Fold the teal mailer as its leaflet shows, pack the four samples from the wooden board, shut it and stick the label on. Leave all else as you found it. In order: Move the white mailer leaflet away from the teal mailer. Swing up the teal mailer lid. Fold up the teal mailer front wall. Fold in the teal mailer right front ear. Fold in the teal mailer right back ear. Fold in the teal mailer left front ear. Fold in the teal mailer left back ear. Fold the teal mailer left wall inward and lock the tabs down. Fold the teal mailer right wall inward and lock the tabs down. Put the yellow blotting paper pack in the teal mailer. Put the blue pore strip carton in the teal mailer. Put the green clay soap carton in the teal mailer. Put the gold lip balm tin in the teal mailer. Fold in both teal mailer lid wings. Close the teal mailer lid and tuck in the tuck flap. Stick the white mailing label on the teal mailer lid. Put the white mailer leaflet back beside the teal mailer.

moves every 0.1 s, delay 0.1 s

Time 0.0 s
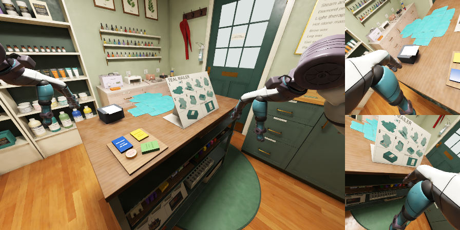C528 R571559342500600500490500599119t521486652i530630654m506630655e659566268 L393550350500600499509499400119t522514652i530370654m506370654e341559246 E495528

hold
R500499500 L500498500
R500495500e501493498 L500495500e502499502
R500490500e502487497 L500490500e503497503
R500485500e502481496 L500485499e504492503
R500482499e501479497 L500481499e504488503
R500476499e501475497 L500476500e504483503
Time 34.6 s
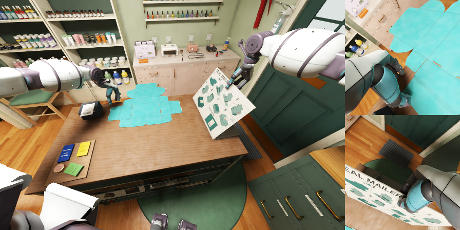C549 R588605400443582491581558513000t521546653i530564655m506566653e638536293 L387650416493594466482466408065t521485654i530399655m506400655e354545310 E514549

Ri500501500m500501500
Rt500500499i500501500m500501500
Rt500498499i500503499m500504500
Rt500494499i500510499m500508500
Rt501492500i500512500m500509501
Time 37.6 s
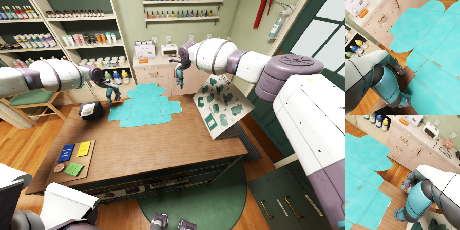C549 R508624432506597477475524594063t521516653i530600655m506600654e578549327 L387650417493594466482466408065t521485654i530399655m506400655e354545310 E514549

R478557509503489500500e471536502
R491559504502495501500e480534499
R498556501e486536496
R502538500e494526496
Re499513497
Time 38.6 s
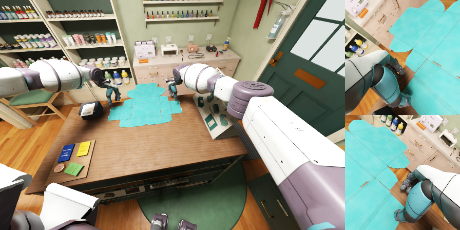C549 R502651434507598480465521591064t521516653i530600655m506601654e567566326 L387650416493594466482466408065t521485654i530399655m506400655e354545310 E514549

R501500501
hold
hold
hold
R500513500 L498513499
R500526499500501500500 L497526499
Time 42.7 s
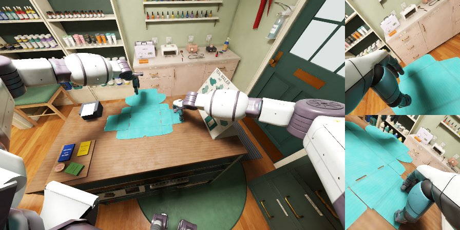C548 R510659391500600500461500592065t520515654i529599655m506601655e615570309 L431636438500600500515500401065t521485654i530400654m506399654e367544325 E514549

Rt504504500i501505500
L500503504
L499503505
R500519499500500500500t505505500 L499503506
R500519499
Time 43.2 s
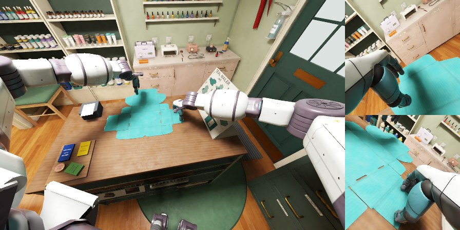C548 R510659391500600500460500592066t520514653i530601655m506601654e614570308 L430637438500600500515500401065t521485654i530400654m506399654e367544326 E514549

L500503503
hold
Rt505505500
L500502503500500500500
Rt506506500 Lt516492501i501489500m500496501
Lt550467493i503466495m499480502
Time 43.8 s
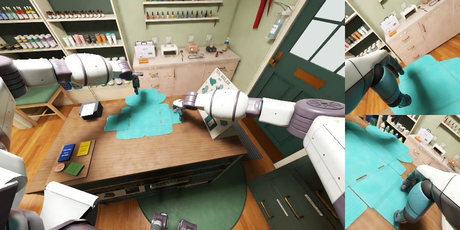C548 R510659391500600500460500592066t520514653i530601655m506601654e615570308 L430637438500600500515500401066t524484654i530397655m506398655e367544326 E514549

Rt506506501 Lt567439474i505446483m500450498
Rm500499501 Lt550419453i506443473m500431482
Lt503416443i505461474m501442476
Lt480442459i503479481
Rt506507500 Lt484473480i501492491m500489491
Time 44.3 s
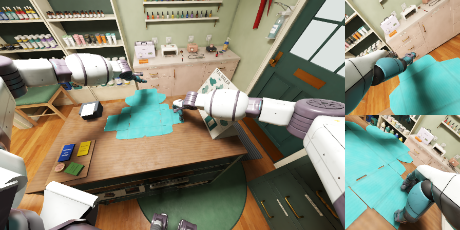C548 R510659391500600500460500592066t521514653i530601655m506601654e615570308 L431637438500600500515500401035t582380596i537328625m506320636e368544326 E514549

Lt492493496i500505503m500501500
Rt507507500 Lt502502502i498532517m500521511
Lt504504503i497556513m500550514
Lt507508505i497559500m500564503
Lt505506504i498539493m500550494
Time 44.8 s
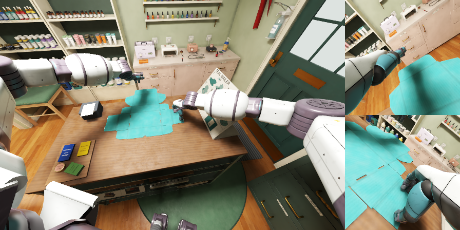C548 R510659391500600500460500592066t521514653i530601655m506601654e615570308 L430637438500600500515500401000t579377595i534381637m506368647e367544326 E514549

Lt505505503
Rt507508500 Li500507498m500510495
Lt502502501i500503498
Ri500504500 L499504505
L497514521
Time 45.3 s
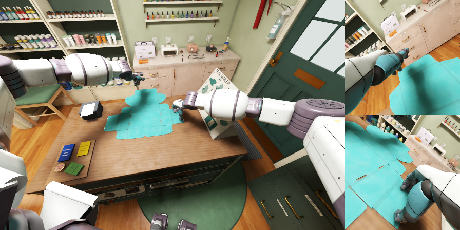C548 R510659391500600500460500592066t521515653i530601655m506601654e615570308 L430637439500600500515500401000t584382598i533400630m506395638e368544326 E514549

L494526540
L492535553e538516529
Ri500501500 L492536557e543519530
L493536555e547524529
L493539550e549530525
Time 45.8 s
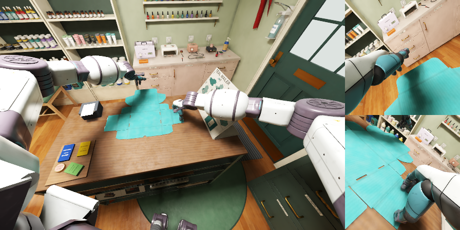C548 R510659391500600500460500591067t521514653i530602654m506601654e614570308 L427651460500600498514498401000t584383598i533400630m506395638e386552338 E514549

Rt508509500i499501501m499499501 L495538536e541529518
L497538521e530526510
Ri499500501 L498538509502500501500e520523504
L499537504
Rt507509500m500499500 L500530496
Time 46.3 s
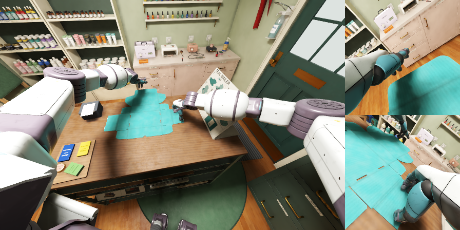C548 R510659391500600501459499591065t522515653i529601655m505600655e615570308 L426669470500600499514499401000t584383598i533399630m506395638e401565344 E514549

L502521488
L502510482
Ri500500499 L502505480
Rt505508500i501500499m501500500 L502503486
hold
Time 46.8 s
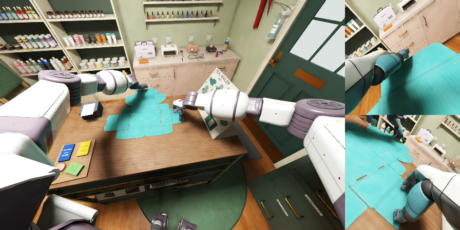C548 R510659391500600500460500592064t523516653i530602654m505601654e615570308 L427673462500600501514501401000t584383598i533399630m506395638e394565341 E514549

Rt504507500
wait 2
Rt503506501i500498501
L499503502
Rt502506500 L499503501
Ri500498500m500500501
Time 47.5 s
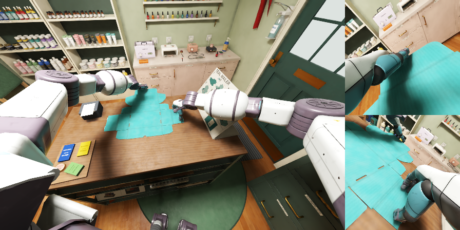C548 R510659391500600500460500592064t523516654i530601655m506600654e614570308 L427673461500600500514500401000t584383598i533399630m506395638e393565341 E514549

L499503501
Rt502505500
Rt501505500
Ri500498500
L500501502
Rt501505500m500501501 L500496502
Ri500498500 L500488501i499501501e494489499
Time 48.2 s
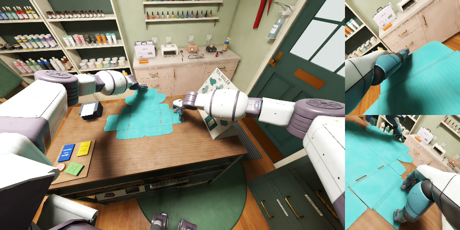C548 R510659391500600500460500592064t522516653i530601655m506600654e614570308 L427673461500600500514500401000t584383598i533399630m506395638e393564340 E514549

Rt500505500 L500479501e490484498
L500471500e487480496
Ri500498500 L500466497e483479494
Rm501502501 L501460494e480476491
Rt500505500 L501456489i501501499e476474489
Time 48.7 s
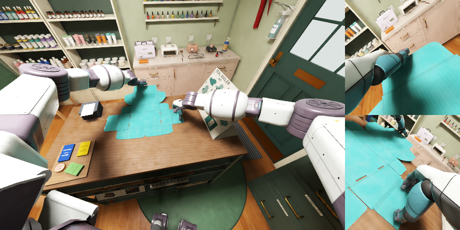C548 R510659391500600500461500592064t522515653i530601655m506600654e614570308 L427658460500600501514501401000t584383598i532400631m506395638e385554338 E514549

L502451484e474473486
L503449479e471473482
L504448474e471474479
Rt499505500m501503501 L505452469e471477478
Ri500497500 L505455465e471480476
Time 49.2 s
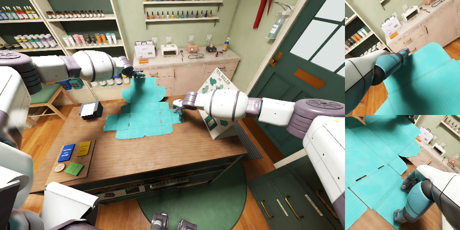C548 R510659391500600500461500592064t522516653i530601655m506600654e614570308 L428633449500600501515501401000t584383598i533399630m506395638e371541329 E514549

L506459461e473483476
Rm500503501 L507460458497500499500
Rt499504500 L508463455495500499500
L508468452495500499500
L508472450495500500500i499501499
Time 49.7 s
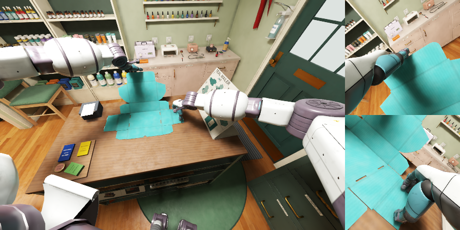C548 R510659391500600500461500592064t521516653i530601654m506601654e614570308 L432611427500600499515499401000t584383598i533400630m506395638e358535315 E514549

L508477448495501500500e480493475
L509482446494501500500e482494476
L509488444494500499500e483497476
L509492443494500499500
L509498442494500499500
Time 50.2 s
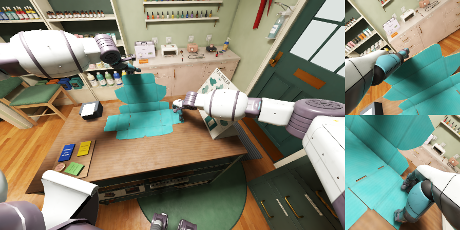C548 R510659391500600500461500592065t521516653i530601654m506601654e614571308 L436600399501600494515494401000t584383598i533400629m506395638e348533302 E514549

L509504442494500500500i501500500
L509510443494500500500
Rt499503500 L509515444494501499500
L509520445493501499500i500500501
L508524447492500499500
